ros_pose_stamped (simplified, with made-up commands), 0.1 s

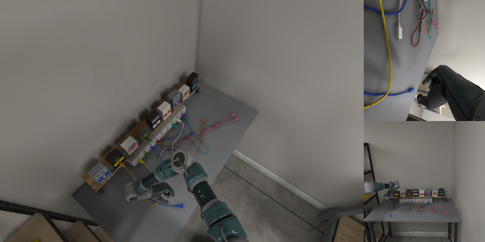R 314 -367 74, -58 38 -72, -54 -84 -1, 16, tips 15 25 124, 15 69 126, 7 43 74, -10 40 66, -22 39 60. Base. Camera 225 -186 1119, 7 -55 -83, -99 -13 0
pose: {position: {x: 0.3143, y: -0.3668, z: 0.0735}, orientation: {x: -0.889, y: 0.261, z: 0.360, w: 0.110}}
gripper: {position: 0.0159}
thumb: {thumb_x: 0.0154, thumb_y: 0.0253, thumb_z: 0.1239}
index: {index_x: 0.0150, index_y: 0.0692, index_z: 0.1259}
middle: {middle_x: 0.0066, middle_y: 0.0432, middle_z: 0.0740}
ring: {ring_x: -0.0102, ring_y: 0.0405, ring_z: 0.0662}
little: {little_x: -0.0217, little_y: 0.0388, little_z: 0.0596}
base: {forward: 0.0000, left: 0.0000, turn_left: 0.000}

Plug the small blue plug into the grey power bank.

pose: {position: {x: 0.2947, y: -0.3578, z: 0.0649}, orientation: {x: -0.920, y: 0.120, z: 0.370, w: 0.049}}
gripper: {position: 0.0157}
thumb: {thumb_x: 0.0156, thumb_y: 0.0247, thumb_z: 0.1240}
index: {index_x: 0.0149, index_y: 0.0688, index_z: 0.1258}
middle: {middle_x: 0.0066, middle_y: 0.0433, middle_z: 0.0742}
ring: {ring_x: -0.0103, ring_y: 0.0400, ring_z: 0.0654}
little: {little_x: -0.0215, little_y: 0.0388, little_z: 0.0597}
